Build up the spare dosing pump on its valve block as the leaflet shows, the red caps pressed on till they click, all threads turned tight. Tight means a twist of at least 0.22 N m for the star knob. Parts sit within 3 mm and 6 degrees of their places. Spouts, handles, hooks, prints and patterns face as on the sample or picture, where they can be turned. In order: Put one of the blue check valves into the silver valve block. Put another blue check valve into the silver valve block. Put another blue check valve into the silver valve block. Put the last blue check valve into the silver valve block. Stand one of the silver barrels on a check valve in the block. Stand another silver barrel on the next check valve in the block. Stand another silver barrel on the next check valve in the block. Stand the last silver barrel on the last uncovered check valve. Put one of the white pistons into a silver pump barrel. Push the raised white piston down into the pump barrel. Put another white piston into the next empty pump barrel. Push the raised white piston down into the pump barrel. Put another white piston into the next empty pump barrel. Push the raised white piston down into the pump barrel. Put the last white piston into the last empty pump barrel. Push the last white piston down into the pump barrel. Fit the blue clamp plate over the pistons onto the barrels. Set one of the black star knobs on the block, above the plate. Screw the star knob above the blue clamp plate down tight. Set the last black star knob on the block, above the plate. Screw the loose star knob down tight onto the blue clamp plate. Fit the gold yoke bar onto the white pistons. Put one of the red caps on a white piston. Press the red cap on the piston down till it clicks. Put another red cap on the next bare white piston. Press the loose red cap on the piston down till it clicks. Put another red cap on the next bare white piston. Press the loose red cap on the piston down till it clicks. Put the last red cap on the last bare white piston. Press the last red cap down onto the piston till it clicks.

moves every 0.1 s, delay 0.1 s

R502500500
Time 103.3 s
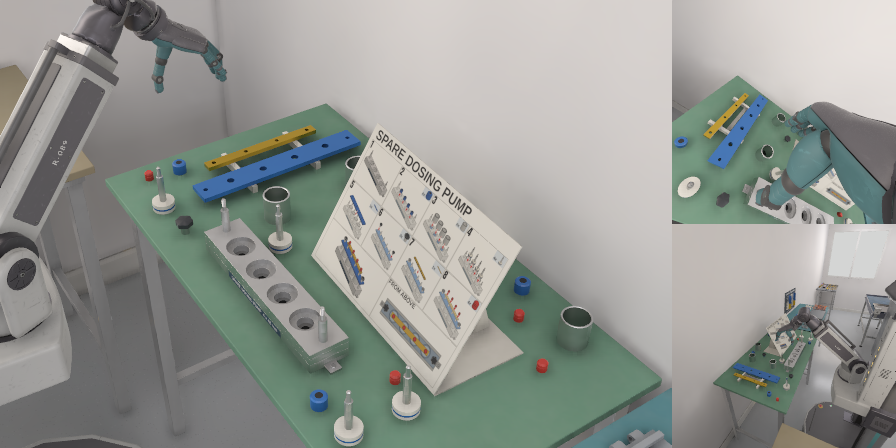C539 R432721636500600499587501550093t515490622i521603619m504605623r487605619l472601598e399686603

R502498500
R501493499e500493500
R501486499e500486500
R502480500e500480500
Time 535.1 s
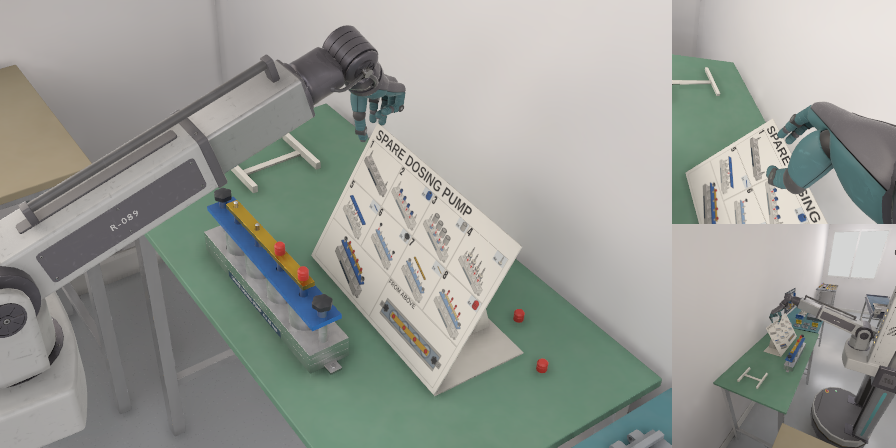C539 R523725595500600500544500590044t515518622i524577623m506577623r491531578l482532570e496681553

B519430499
B519431500
B518432500
B517434500
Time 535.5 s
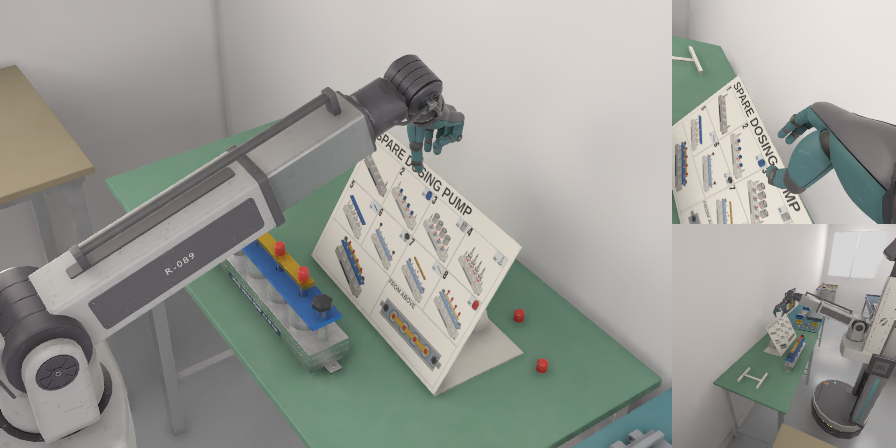C539 R545725573500600500544500590044t515518622i524577623m506577623r491531578l482532570e519681530

B517437500
B517439500
B515443499
B514447499
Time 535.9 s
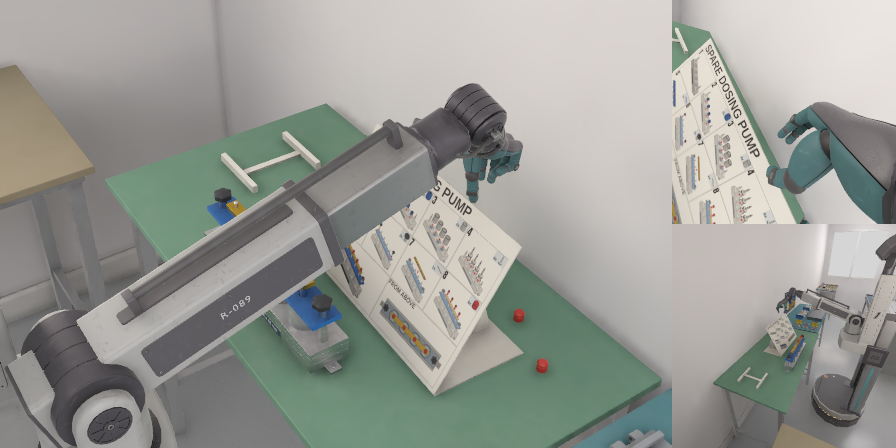C539 R565725553500600500544500590044t515518622i524577623m506577623r491531578l482532570e538681511

B513451500
B512456500
B511461500
B509467500
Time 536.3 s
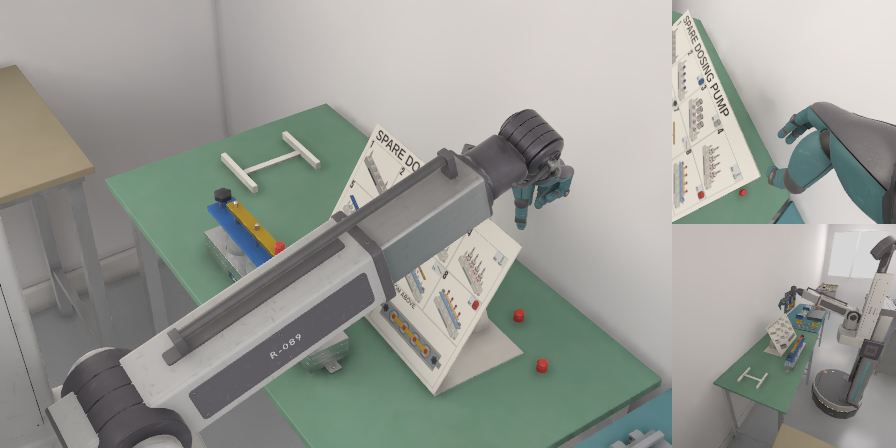C539 R581725537500600500544500590044t515518622i524577623m506577623r491531578l482532570e553681496

B507473500
B506478500
B504484500
B502491500
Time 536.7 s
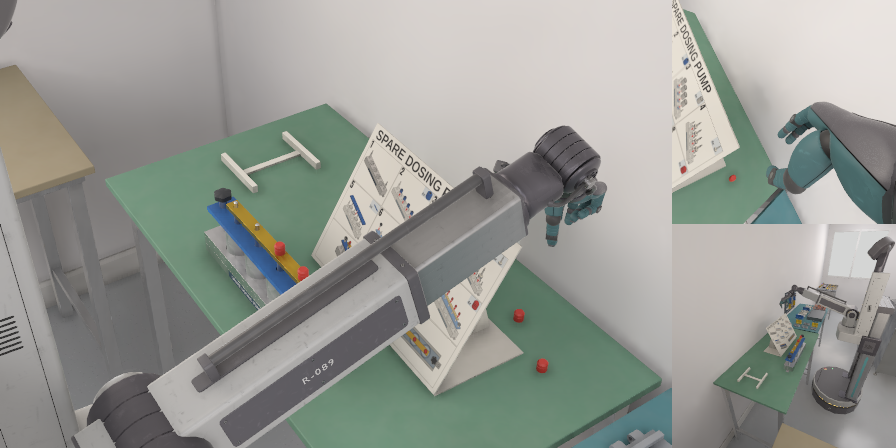C539 R588725530500600500544500590044t515518622i524577623m506577623r491531578l482532570e559681490

hold
hold
hold
hold
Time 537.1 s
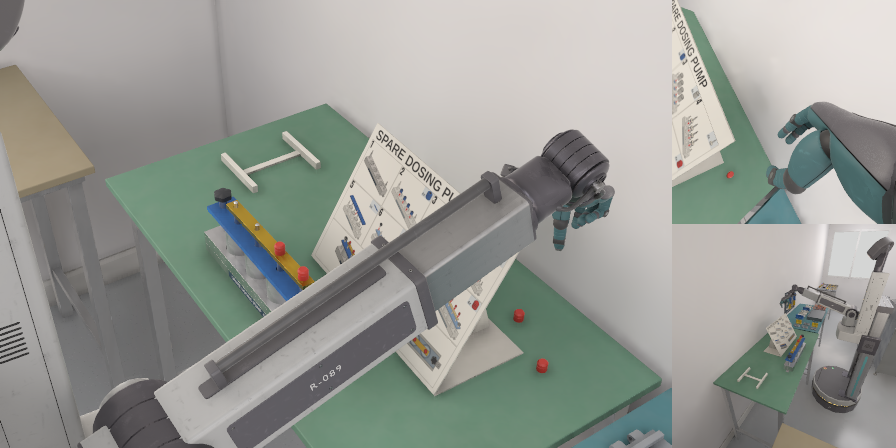C539 R589725528500600500544500590044t515518622i524577623m506577623r491531578l482532570e560681489

hold
R501506499
R501512500
R502520500
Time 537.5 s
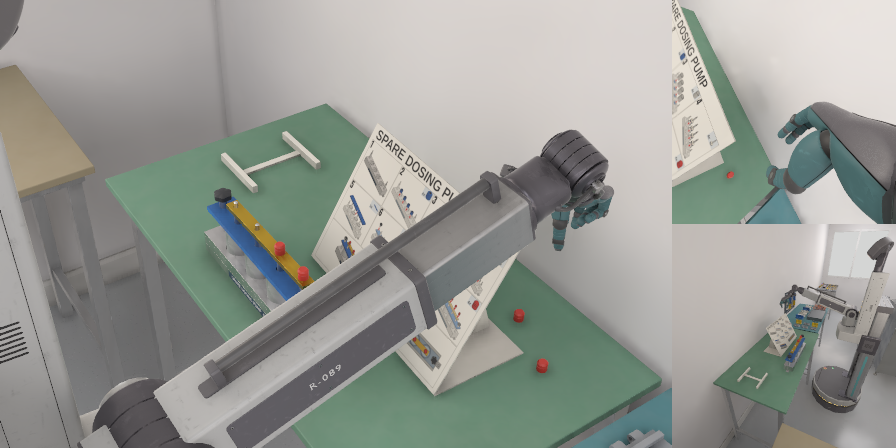C539 R590726528500600500544500590044t515518622i524577623m506577623r491531578l482532570e560682489

R502528500
R502538500
R502544501
R502547501
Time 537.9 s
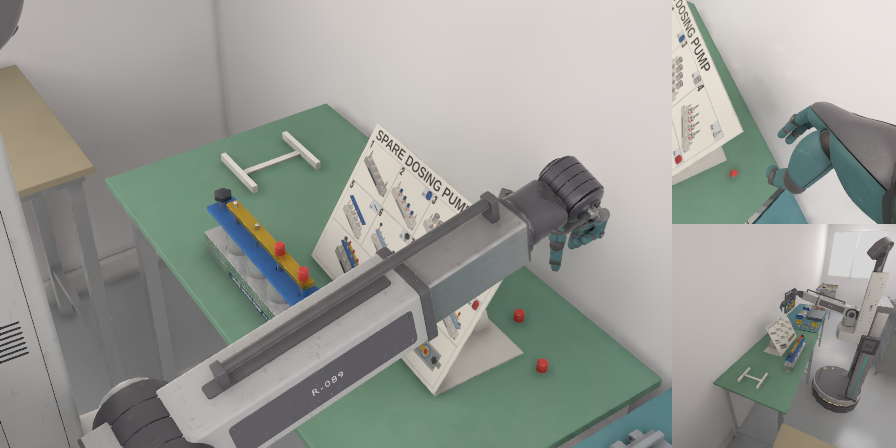C539 R590741528500600500544500590044t515518622i524577623m506577623r491531578l482532570e560697489

R502549500
R502549500
R502549500
R502549500
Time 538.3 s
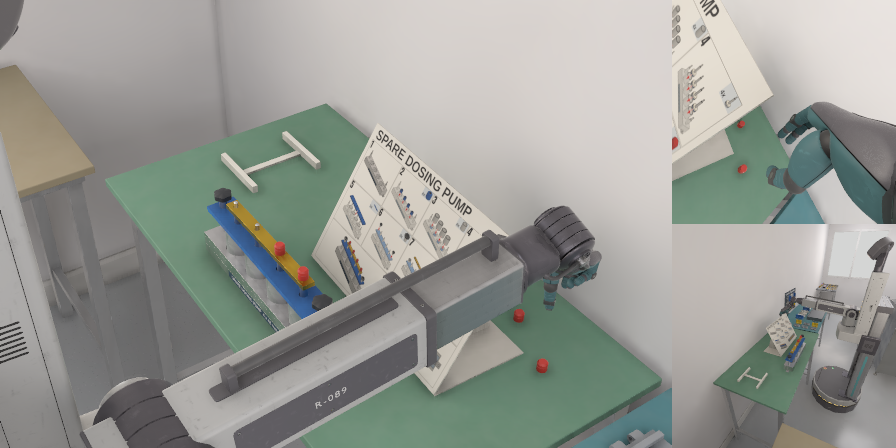C539 R590762529500600500544500590044t515518622i524577623m506577623r491531578l482532570e561715489

R502547500
R501543500
R501537500
R501530500500499500500
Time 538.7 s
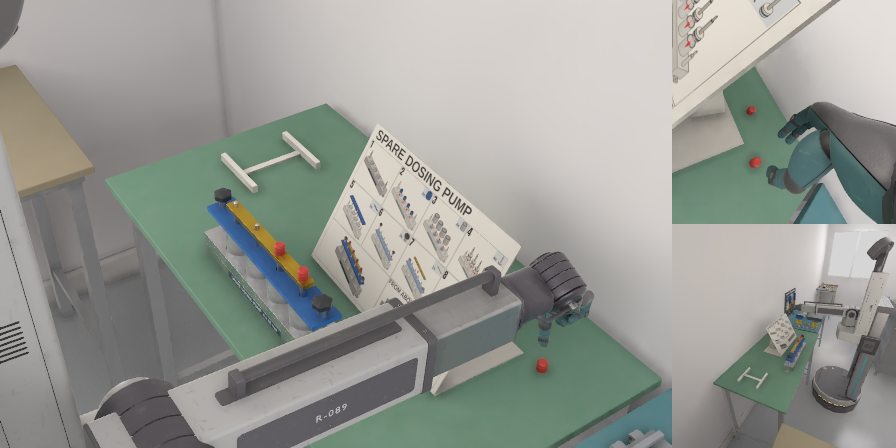C539 R591782529500600500544500590044t515518622i524577623m506577623r491531578l482532570e561730489

R501524500
R501517500
R501511500
R501505500
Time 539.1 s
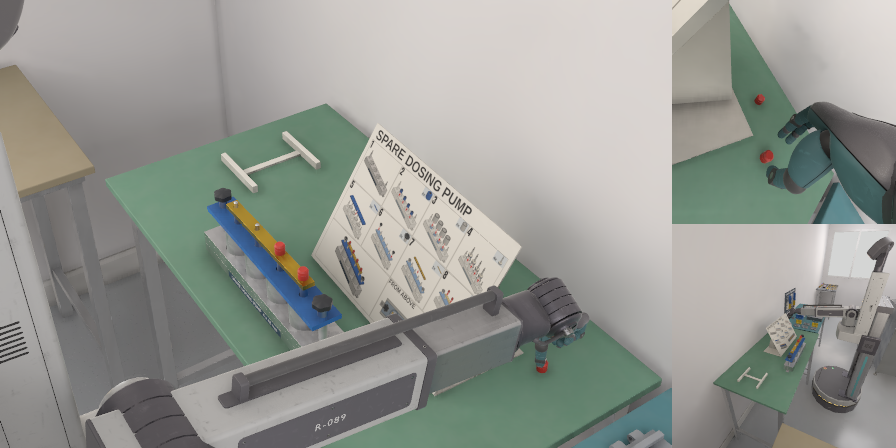C539 R591791529500600500543500590044t515518622i524577623m506577623r491531578l482532570e561737489

hold
hold
R500504499t500502500i500499500m500498500
R500509499t500505500i500495500m500494500
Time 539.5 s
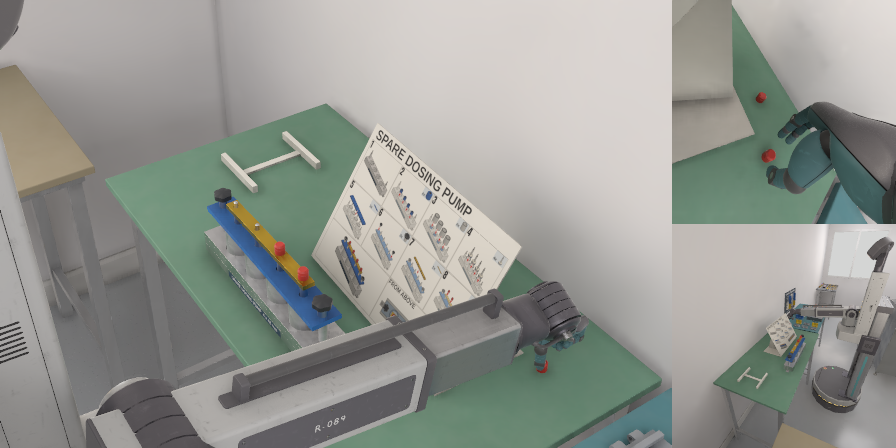C539 R591792529500600500543500590044t515518622i524577623m506577623r491531578l482532570e561738489

R500512500t500509500i500492500m500491500
R500512500t500511500i500490500m500490500
R500511500t500511500i500490500m500489500
R501510499t500511500i500490500
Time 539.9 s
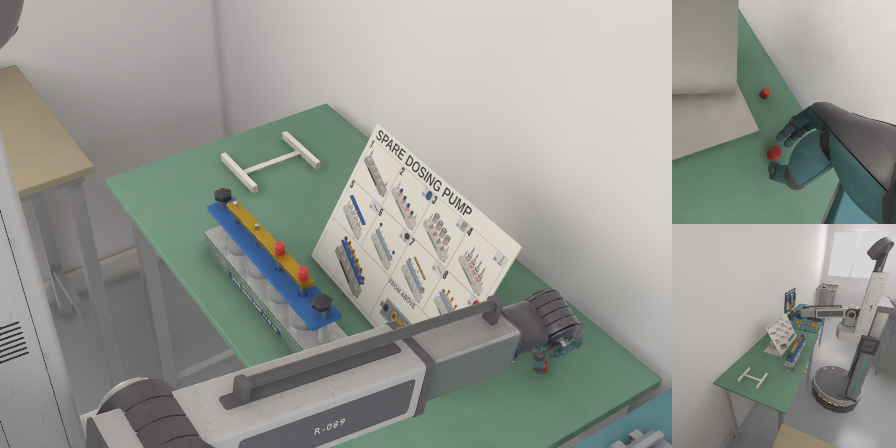C539 R590797529500600500543500590025t515528622i524568623m506567623r491531578l482532570e561742489

R501507499t500504500i500497500m500495500
R501504500t500504500i500497500m500496500
Rt501509496i499496499m500495498r500500498l501500499
Rt503520491i498490497m500490495r500499496l501499496
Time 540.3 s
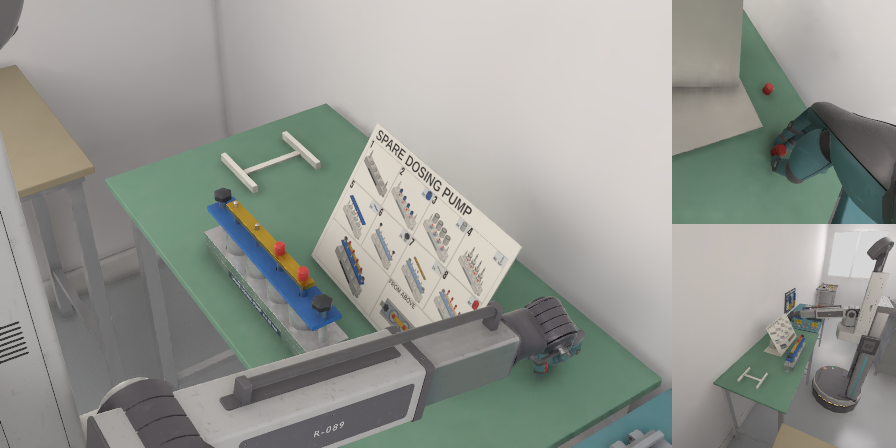C539 R591800529500600500543500590013t515533623i524562623m506560623r491531578l482532570e561744489

Rt504528486i498486496m499487493l502499496
Rr500499496l502499496
Ri497484495m499486493r500499496l502500496
Rt503524488m500487494r500499496l501500496
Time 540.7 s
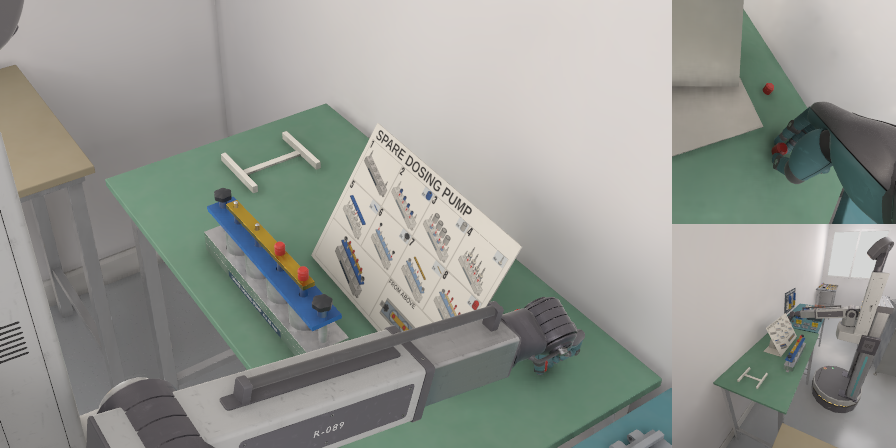C539 R591800529500600500543500590008t515537621i525562623m505558622r492530574l483531565e561744489

R500499499r500499496l501499496
R498494500r500499496l500499496
R497488501r500499496l500500496
R501478504500502500500r500499496
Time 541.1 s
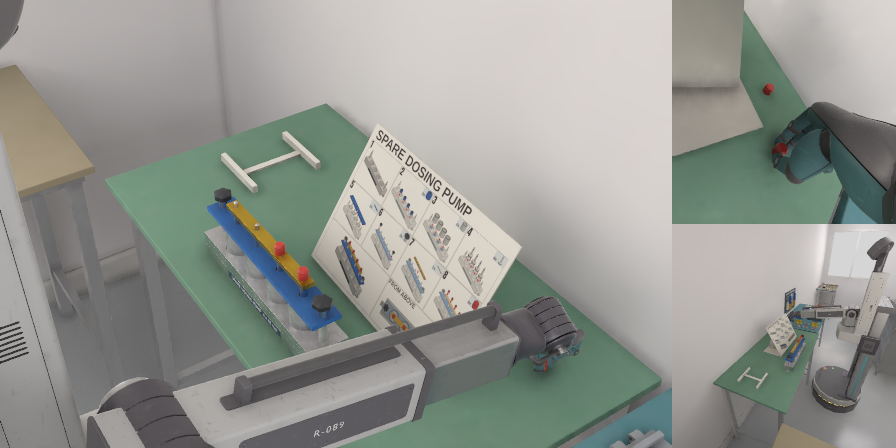C539 R590798529500600500543500590008t515537621i523562623m505558622r492529570l483530560e560742489

R505470507500504500500r500500496
R505463507501509500500
R503461504501514500500m500488495r500500497l501500499
R498466499501517500500
